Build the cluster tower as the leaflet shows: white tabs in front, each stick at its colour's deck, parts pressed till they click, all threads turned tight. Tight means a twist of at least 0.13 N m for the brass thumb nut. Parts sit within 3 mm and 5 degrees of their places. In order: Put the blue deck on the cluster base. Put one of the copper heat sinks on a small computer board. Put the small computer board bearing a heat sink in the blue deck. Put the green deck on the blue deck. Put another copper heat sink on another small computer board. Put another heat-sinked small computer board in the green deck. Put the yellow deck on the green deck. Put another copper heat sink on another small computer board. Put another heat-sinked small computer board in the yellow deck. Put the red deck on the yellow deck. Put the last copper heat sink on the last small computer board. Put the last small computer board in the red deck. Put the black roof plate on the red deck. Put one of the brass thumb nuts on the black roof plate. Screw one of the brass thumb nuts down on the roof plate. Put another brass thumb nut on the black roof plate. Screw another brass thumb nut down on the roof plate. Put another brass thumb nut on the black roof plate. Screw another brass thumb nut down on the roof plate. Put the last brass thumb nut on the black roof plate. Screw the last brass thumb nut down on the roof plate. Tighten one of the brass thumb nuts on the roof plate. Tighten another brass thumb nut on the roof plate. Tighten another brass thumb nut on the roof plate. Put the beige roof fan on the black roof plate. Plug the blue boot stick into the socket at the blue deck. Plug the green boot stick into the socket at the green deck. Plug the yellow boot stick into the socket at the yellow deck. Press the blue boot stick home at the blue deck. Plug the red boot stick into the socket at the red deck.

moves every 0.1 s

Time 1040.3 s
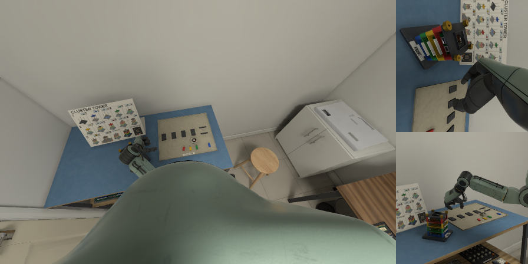C558 R424701346547578540421518558032t520521648i520591650m508553589r487549580e486667254

R520505507495482502500
R521505507495483502500
R522506508494483501500
R523507509493482501500
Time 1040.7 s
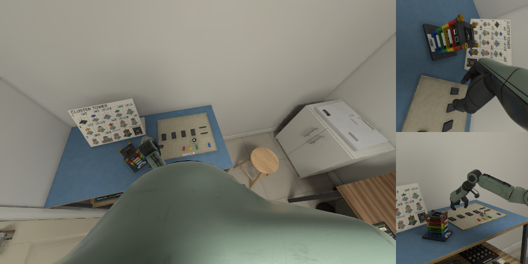C558 R432704349534583544408520533032t520521648i520591650m508553589r487549580e492667252

R524507510493482502500
R527507511493483502500
R529508512492484502500
R532509514491484502500
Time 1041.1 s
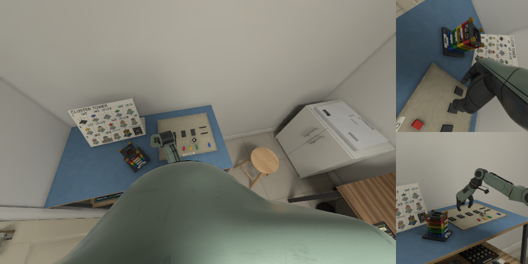C558 R443707354519589542402519505032t520521648i520591650m508553589r487549580e493667255

R536510516490485502500
R542512518489487503500
R546514521487489503500
R549514523486493503500
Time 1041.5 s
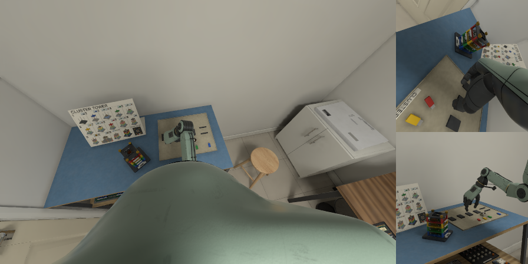C558 R461713361506595530402512482032t520521648i520591650m508553589r487549580e495665270

R549514523486498503500
R546513521487501502500
R541512519489501501500
R537511517490502501500
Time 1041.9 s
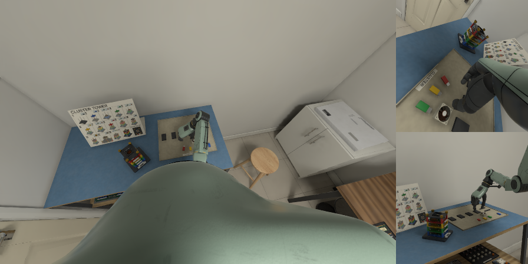C558 R480719370501599511402503478032t520521648i520591650m508553589r487549580e501657289

R533510515491502501500
R527508513493501500500
R515504507496501499500
hold
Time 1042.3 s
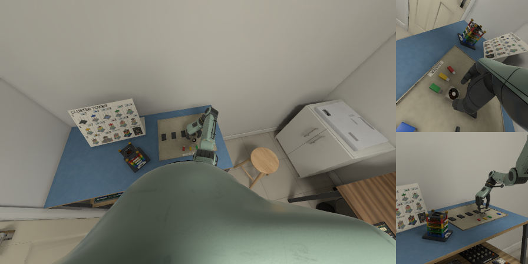C558 R491723374499600500402499480032t520521648i520591650m508553589r487549580e507649302

hold
hold
R500500500500500500500
hold
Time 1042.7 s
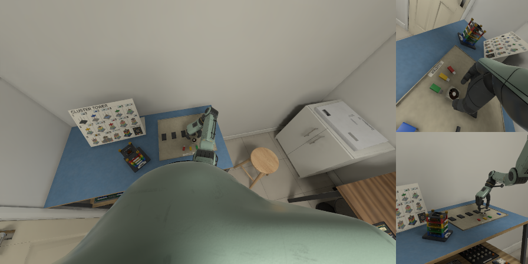C558 R492722374500600500402500481032t520521648i520591650m508553589r487549580e507650302

hold
hold
hold
hold
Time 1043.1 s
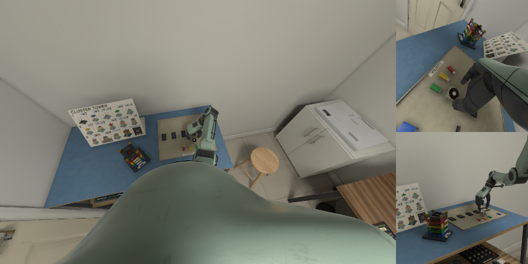C558 R492722374500600500402500481032t520521648i520591650m508553589r487549580e507650302

R500501500
R500508499
R500514498500499500500
R500514498
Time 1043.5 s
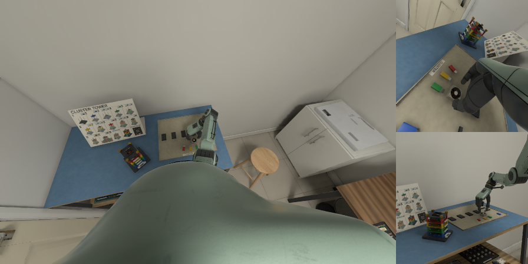C558 R492726374500600500402500480032t520521648i520591650m508553589r487549580e507649303

R500512499
R500511499
R500510500
R500506500
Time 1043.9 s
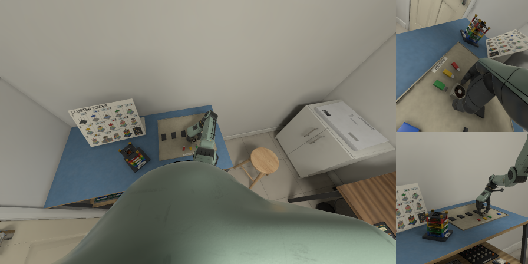C558 R492731374500600500402500480032t520521648i520591650m508553589r487549580e507648304

hold
hold
Rt500503500i500498500
Rt500506500i500495500
hold
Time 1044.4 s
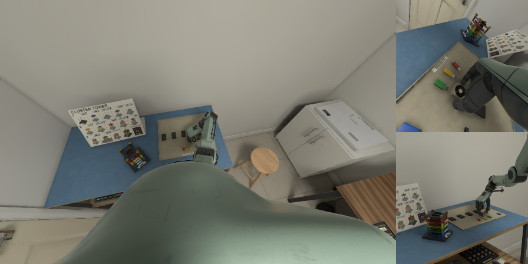C558 R492731374500600500402500480029t520524648i520589650m508553589r487549580e507648304

Rt500504500i500495500
Rt500503500i500495500
Rt500503500i500495500
Rt500503500i500494500
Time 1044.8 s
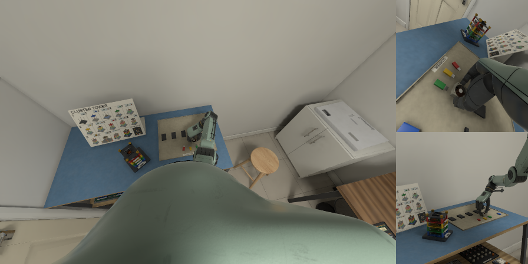C558 R492731374500600500402500480022t520528649i520584650m508553589r487549580e507648304

Ri500496499
Rt500508499i501491498m500500497r500500497
Rt501514497i502486496m500500496r500500496
Rt501515496
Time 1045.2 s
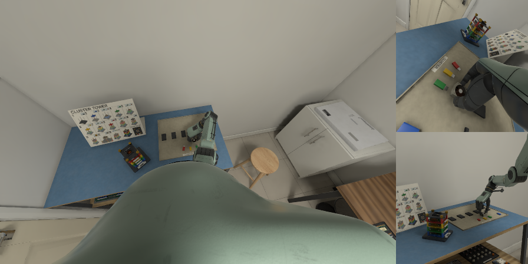C558 R492731374500600500402500480020t520528649i520582650m508553586r487549576e507648304

Rt501517496i502485496m500500496r500500497
Ri502485497m500500496r500500497
Rt501516497m500500496r500500497
Rm500500496r500501497
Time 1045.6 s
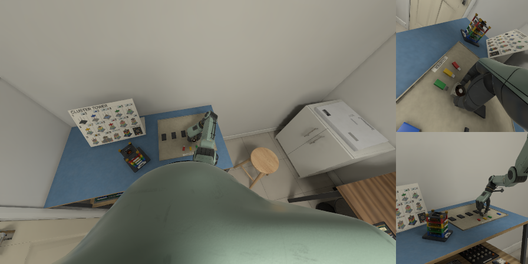C558 R492731374500600500402500480020t520529648i520583650m508553581r487549573e507648304

R499498500m500500496r500501497
R498486500
R495474498i502484496m500500497r500501497
R482470492500499500500
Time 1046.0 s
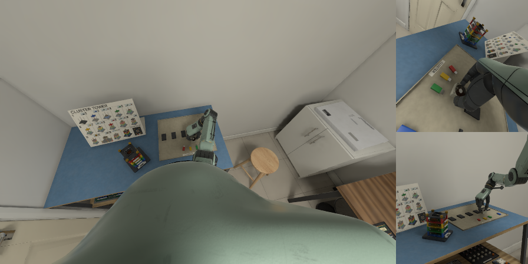C558 R490724373500600501402500480020t520529649i520583650m508553577r487550569e506650301

R466471487500497500500
R456474484499496500500m500501499r500501499
R453476483499496500500
R452477483499496500500
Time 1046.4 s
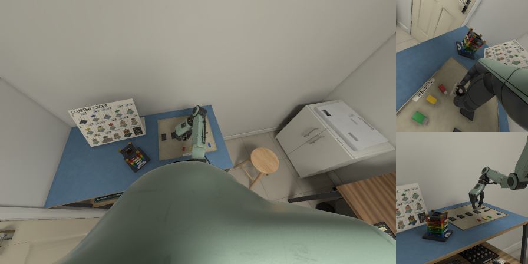C558 R471712366501600501403501474020t520529649i520583650m508554576r487551568e499655294

R452477483499496501500
R452476483500496501500
R452476482500496501500
R452476482499496501500
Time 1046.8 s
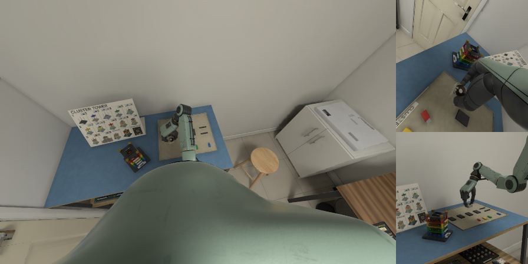C558 R450702358500600501405501468020t520529649i520583650m508554576r487551568e491657289

R452476483499496501500
R452477483499496501500
R452477483500496501500
R453476483500496501500
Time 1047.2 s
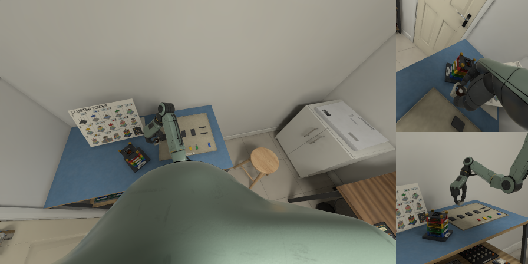C558 R429691351500600501407501463020t520529649i520583650m508554576r487551568e483657288

R453477483499495501500
R451480482499494501500
R450483482500492500500
R451490482500489500500
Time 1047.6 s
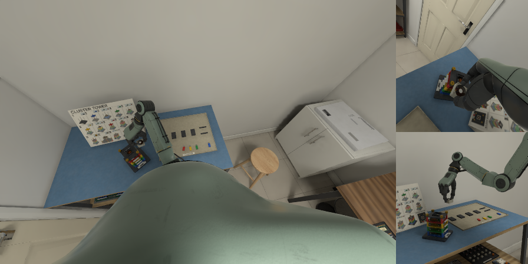C558 R407683343501600501412501453020t520529649i520583650m508554576r487551568e473654290

R452497483500486501500
R459508486499483501500
R467516489500482501500
R476520492500485501500
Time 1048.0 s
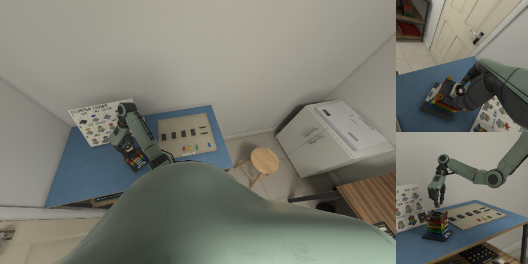C558 R391688337501600500427501432020t520529649i520583650m508554576r487551568e461647294

R484520494500489501500
R493512497500494501500
hold
hold
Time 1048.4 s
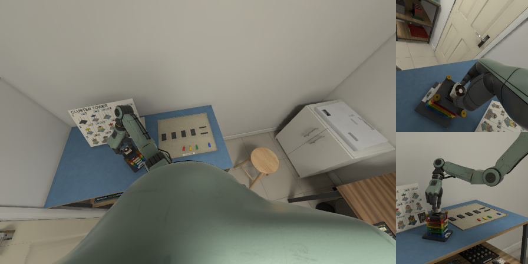C558 R388692336500600500432500427020t520529649i520582650m508554576r487551568e457645295

hold
R500500500
hold
hold
hold
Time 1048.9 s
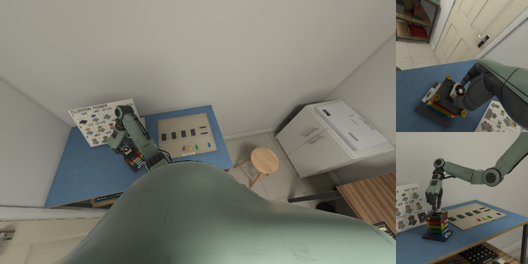C558 R388692336500600500432500427020t520529649i520582650m508554576r487551568e458645295

hold
R500507500501501501500
R500513500
R501512500
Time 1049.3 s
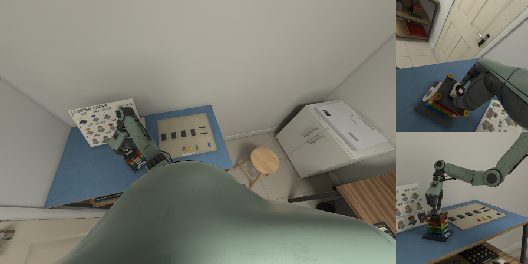C558 R387695336499600501431500427020t520529649i520582650m508554576r487551568e458646294

R501508500500500501500
R500506500
R500506500
hold
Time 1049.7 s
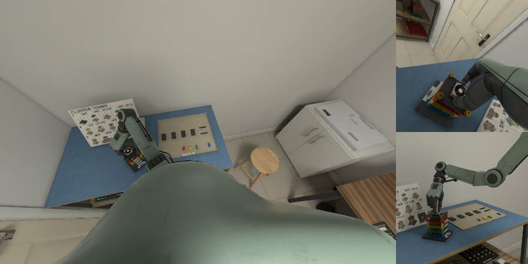C558 R387697336498600501431499427020t520529649i520582650m508554576r487551568e458646294

R498504501
hold
hold
R499497501
R499491501
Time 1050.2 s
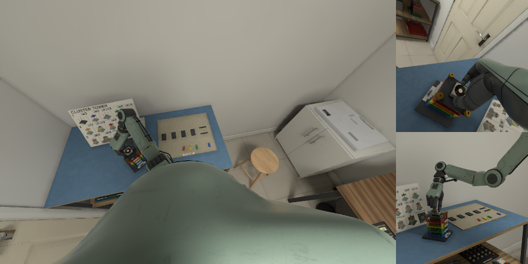C558 R387697336498600501431499427020t520529649i520582650m508554576r487551568e458646294

R499492500
hold
hold
hold
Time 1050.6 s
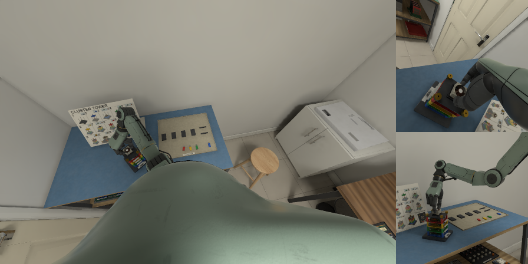C558 R388694335498600501431499427020t520529649i520582650m508554576r487551568e459646294

hold
hold
hold
hold
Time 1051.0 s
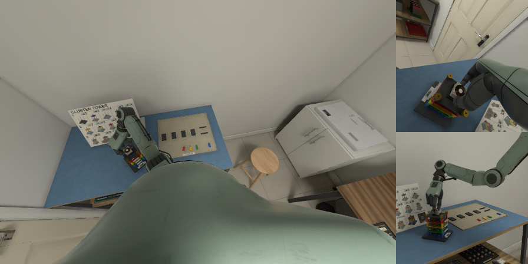C558 R388695335498600501431499427020t520529649i520582650m508554576r487551568e459646294

hold
R499504501498500497500
R499508502497500495500
R499508501497500497500
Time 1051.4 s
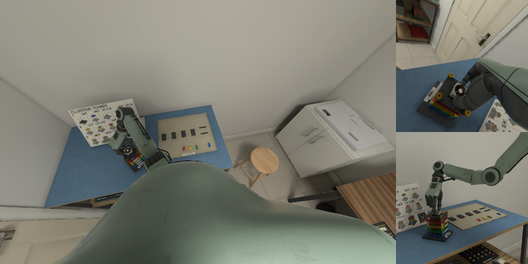C558 R388697336503600498431500427020t520529649i520582650m508554576r487551568e457644296

R499506500
hold
hold
hold
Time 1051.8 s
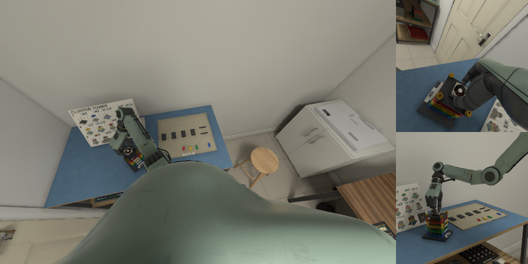C558 R387697336503600497431500427020t521529649i520582650m508554576r487551568e456644297

R499496501
R499490500
R500491500
hold
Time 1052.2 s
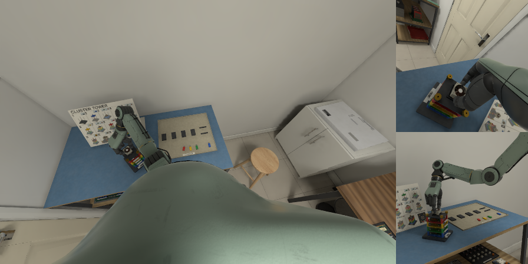C558 R388694336503600497431500427020t520529649i520582650m508554576r487551568e457644296

hold
hold
hold
hold
hold
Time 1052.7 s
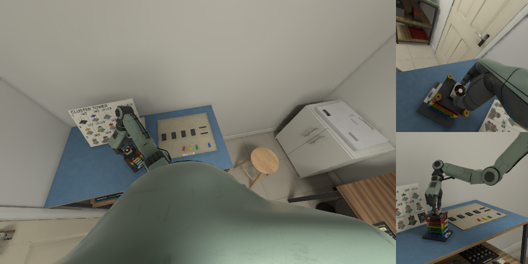C558 R388694336503600497431500427020t520529649i520582650m508554576r487551568e457644296

hold
hold
R498505501496501496500
R497509502493501492500
R498508502495500494500
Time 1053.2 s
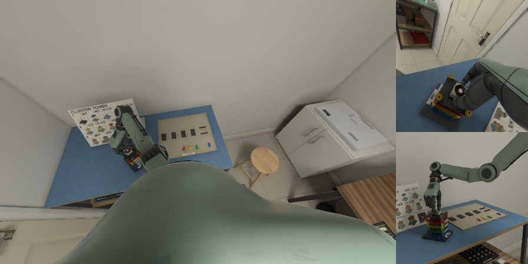C558 R387696336509599491431500428021t520529649i520582650m508554576r487551568e453640300

R499507501
hold
hold
hold
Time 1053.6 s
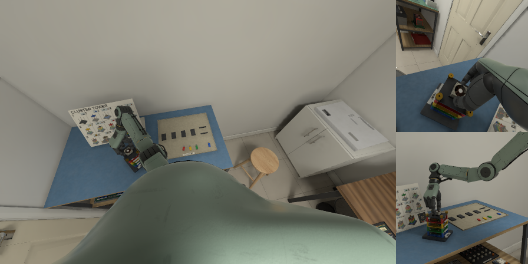C558 R387698336510599490431500428021t520528649i520582650m508554576r487551568e452638301

hold
R500506500501500500500t501525493i503478494
R500510499502500499500t502531490i505472491
R500513499503501499500i505471491
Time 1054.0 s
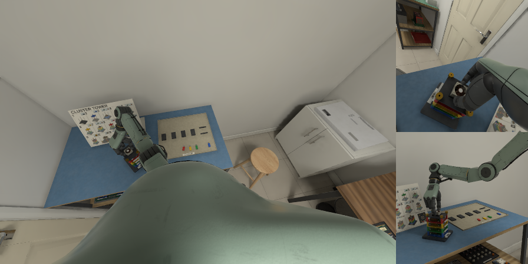C558 R386698337511599492431502428020t520529648i521582650m508554576r487551568e451639301

R500517500502501499500
R500516500501500499500t502530491i504471490
R500514500
R500507500498500499500
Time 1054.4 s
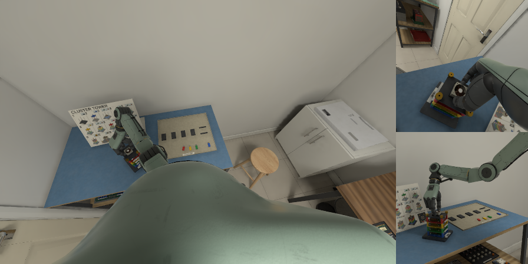C558 R386699337510599493431502428020t521528648i521580649m508554576r487551568e451639300

R501500501497500500500t501524494i502478494
R501499501t501508499i501493499
R500499500499500500500t500499500i501500500
Ri501500500
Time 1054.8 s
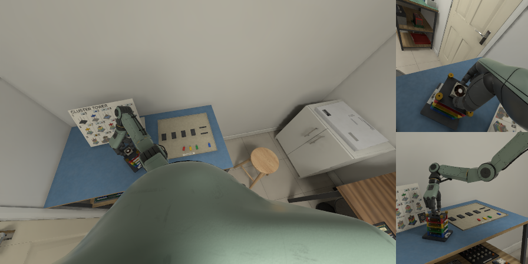C558 R387698336511599490431500428023t520526649i521582650m508554576r487551568e453639300

Rt500500499
Rt500500499i500500499
Rt501498500i500502500
Rt500494500i499507500m500499504r500499503
